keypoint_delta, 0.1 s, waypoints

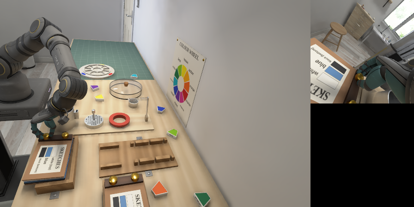R -314 475 462, 0 100 -1, -100 0 -4, 12, tips 5 28 103, 20 50 105, 5 55 106. Base. Camera 1350, 7 54 84, 99 -13 0

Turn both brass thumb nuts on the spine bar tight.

R499501499487500495512500510t513525489i498488496m499485493 B500501500
